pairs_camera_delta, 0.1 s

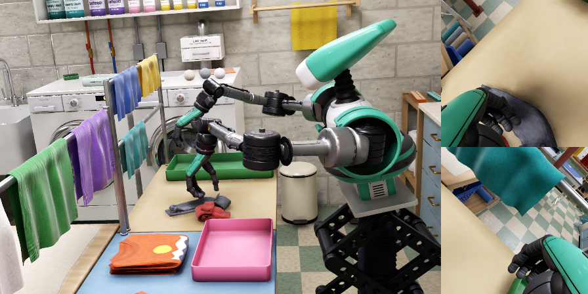R -113 -6 1834, 8 96 28, -100 9 -4, 33, tips 15 23 124, 21 71 125, 4 71 125, -13 71 121, -27 73 109. L -39 141 1673, 44 88 19, 88 -37 -29, 36, tips 15 -21 125, 21 -72 126, 4 -72 126, -12 -72 121, -28 -74 109. Base. Camera 675, -8 -95 -29

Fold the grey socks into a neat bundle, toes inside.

R: position x=+0 y=+0 z=+0 grip=+1 thumb thumb_x=+0 thumb_y=+0 thumb_z=+0 index index_x=+0 index_y=+0 index_z=+0 middle middle_x=+0 middle_y=+0 middle_z=+0 little little_x=-1 little_y=+0 little_z=+0 | L: position x=-5 y=-11 z=-4 rotation rx=+0.0 ry=-2.4 rz=+1.1 grip=-1 thumb thumb_x=+0 thumb_y=+0 thumb_z=+0 index index_x=+0 index_y=+1 index_z=+0 middle middle_x=+0 middle_y=+0 middle_z=+0 ring ring_x=+0 ring_y=+0 ring_z=+0 little little_x=+0 little_y=+0 little_z=+0 | base forward=+0 left=+0 turn_left=+0.0
